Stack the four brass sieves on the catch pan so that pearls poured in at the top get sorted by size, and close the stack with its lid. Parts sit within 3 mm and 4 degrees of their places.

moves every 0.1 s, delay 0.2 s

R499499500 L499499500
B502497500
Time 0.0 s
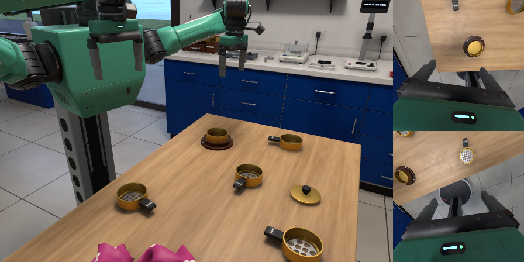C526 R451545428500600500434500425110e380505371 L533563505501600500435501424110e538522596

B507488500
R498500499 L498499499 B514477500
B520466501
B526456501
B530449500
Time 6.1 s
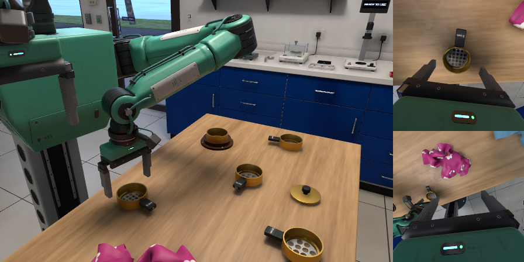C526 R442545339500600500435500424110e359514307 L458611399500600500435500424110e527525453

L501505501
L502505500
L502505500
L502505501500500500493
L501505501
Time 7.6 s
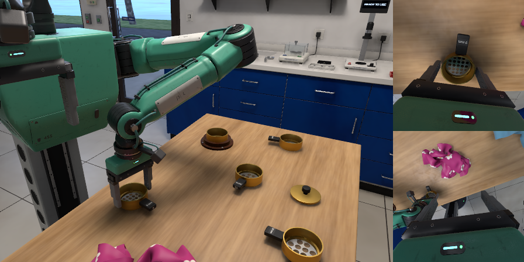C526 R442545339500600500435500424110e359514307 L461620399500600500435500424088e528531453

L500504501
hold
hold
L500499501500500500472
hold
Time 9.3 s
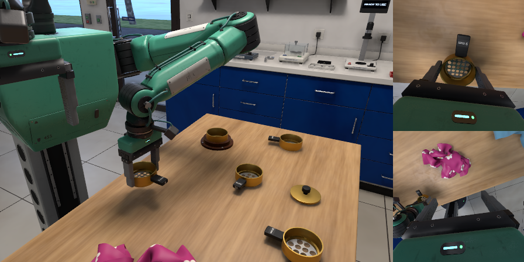C526 R442545339500600500435500424110e359514307 L470608411500600500446500416081e533523472

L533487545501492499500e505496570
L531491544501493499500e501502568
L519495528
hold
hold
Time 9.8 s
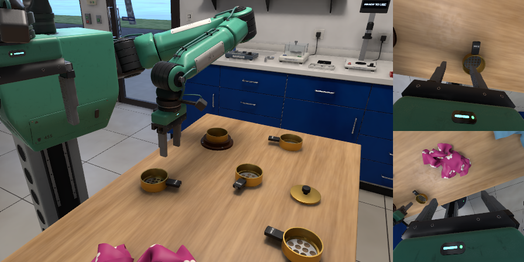C526 R442545339500600500435500424110e359514307 L484602431500600500456499410060e535521502

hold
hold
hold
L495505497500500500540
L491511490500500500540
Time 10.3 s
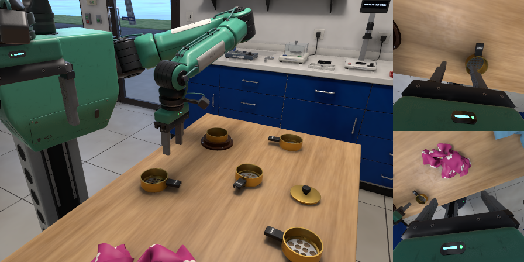C526 R443545339500600500435500424110e359514307 L485602432500600500456500410060e535522505

L486517483500500500540
L483521479500500500523
L481521478
L481519479
L485513483
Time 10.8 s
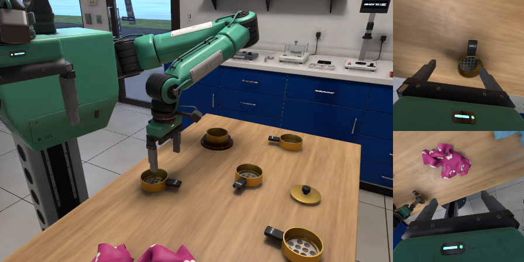C526 R443545339500600500435500424110e359514307 L479610424500600501456501410110e536524492

L489508489e497503478
L495503495
L498501499499500500500
hold
hold
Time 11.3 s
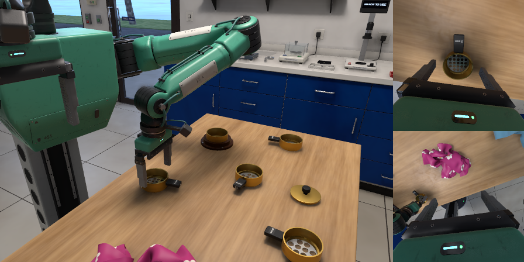C526 R442545339500600500435500424110e359514307 L473615417500600500456501410110e535527477

hold
L499499501500500500495
L499501501
L499504501
L500506502
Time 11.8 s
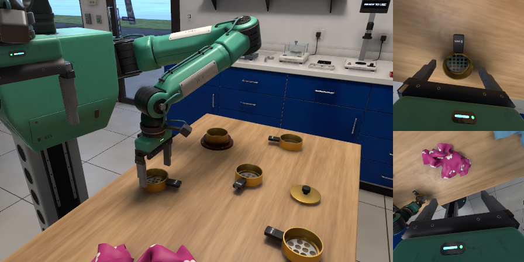C526 R442545339500600500435500424110e359514307 L473615417500600500456500410105e535527478

L500506502500500500489
L499505501
L499505501
L499505501
L500505501500500500494
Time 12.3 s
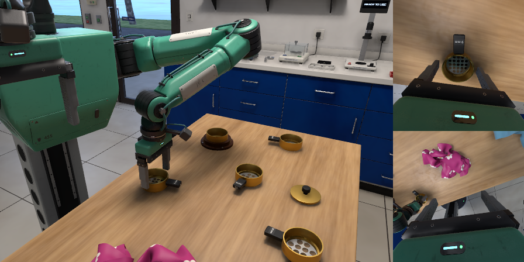C526 R443545339500600500435500424110e359514307 L473618417500600500456500410094e535529477

L500505501
L500506501
L499506501
L499505501
hold
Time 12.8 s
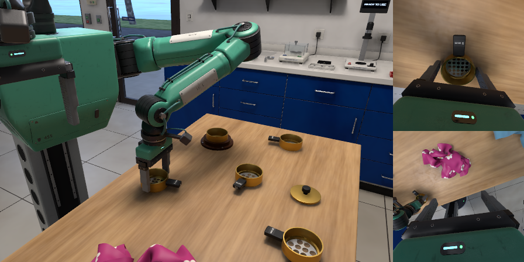C526 R443545339500600500435500424110e359514307 L473622418500600500455500410088e536532476

hold
L500499501500500500472
hold
hold
hold
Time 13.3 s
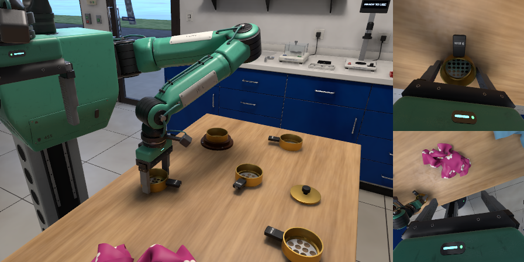C526 R442545339500600500435500424110e359514307 L473623418500600500455500410080e536532476

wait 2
L500490501500498500500
L501480503500497500500
L507472511499496500500
L515470522499495500500e501482541
L524472532500495500500e502484558
